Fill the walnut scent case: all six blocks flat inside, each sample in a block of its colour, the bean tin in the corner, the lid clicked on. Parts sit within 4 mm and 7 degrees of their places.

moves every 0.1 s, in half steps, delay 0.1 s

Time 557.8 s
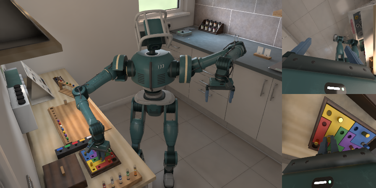C531 R433741480500600500405500532011e400671547 L595666504499600499401499514110e636618567

R500502500500500500509
R500500500
hold
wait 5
R500492500
R500482500
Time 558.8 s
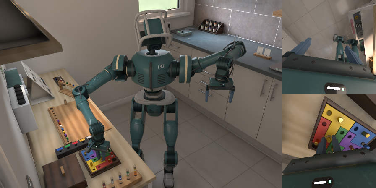C531 R433741480500600500405500532020e400671547 L595666504499600499401499514110e636618567

R497470503
R492464509
R475472526
R455486546500500500505
R434496567
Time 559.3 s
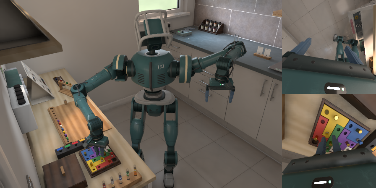C531 R430734483500600499405500532020e396668550 L595666504499600499401499514110e636618567

R418500582
R411500590
R410500594
R411500593
R410500591
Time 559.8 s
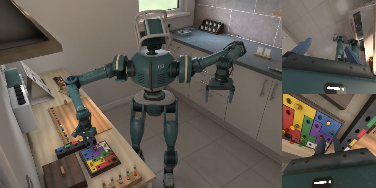C531 R409734505500600499405500531025e382664574 L595666504499600499401499514110e636619567

R410500591
R409500593
R409500593
R410498591
R410500591
